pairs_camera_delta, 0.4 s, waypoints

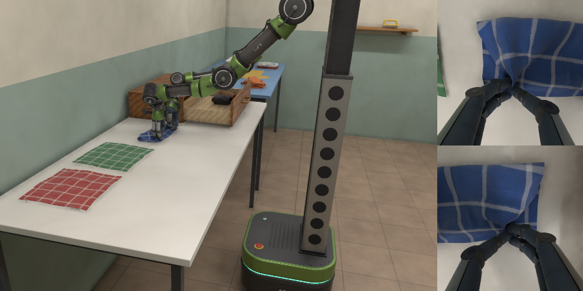R -236 -95 1900, -3 93 37, 31 -34 89, 0, tips 0 -7 145, 12 6 146, -12 4 146. L -283 -45 1770, -4 93 37, 31 -34 89, 0, tips 0 7 145, 12 -5 147, -12 -3 147. Base. Camera 642, 3 -93 -37

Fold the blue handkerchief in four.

R: position x=+4 y=+1 z=+4 rotation rx=+0.0 ry=+0.0 rz=+0.0 grip=+3 thumb thumb_x=+0 thumb_y=-7 thumb_z=+0 index index_x=+0 index_y=+7 index_z=+0 middle middle_x=+0 middle_y=+9 middle_z=+0 | L: position x=+1 y=+6 z=-3 grip=+1 thumb thumb_x=+0 thumb_y=+7 thumb_z=+0 index index_x=+0 index_y=-8 index_z=+0 middle middle_x=+0 middle_y=-9 middle_z=+0 | base forward=+0 left=+0 turn_left=+0.0
